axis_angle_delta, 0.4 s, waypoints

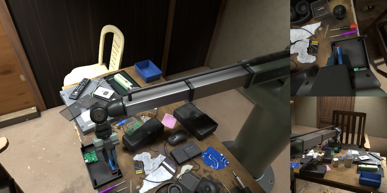R 86 995 713, -50 0 -87, -1 100 0, 23. Camera -369 1113 1514, 64 -36 -68, -45 -89 5

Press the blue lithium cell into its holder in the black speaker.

position: 0.0 0.0 0.0; rotation: 0.62 -0.78 0.09 0.2; gripper: 0.0
